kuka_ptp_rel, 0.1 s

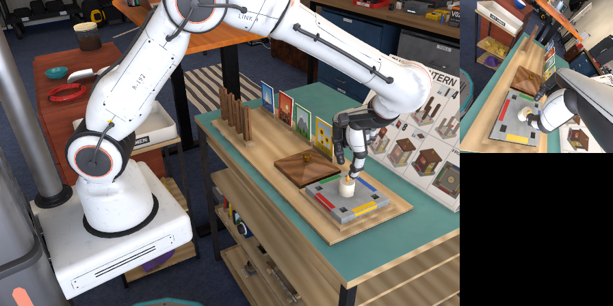R joints 32 34 89 13 86 -145, 589 -181 123, 0 0 -100, 31 95 0, 24, tips 21 35 176, 21 97 178, 9 64 89, -15 61 79, -31 59 72. Torso joints 529. Base. Camera -48 -730 688, 41 74 -54, 85 -53 -7

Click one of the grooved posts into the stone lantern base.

PTP_REL {A1 -1.53, A2 -3.91, A3 5.07, A4 3.97, A5 -5.30, A6 5.27}
GRIP(25.2)
SET_middle({middle_x 0.0, middle_y 0.1, middle_z 1.7})
SET_ring({ring_x 0.5, ring_y -1.4, ring_z 1.0})
SET_little({little_x 0.1, little_y -0.4, little_z 2.9})
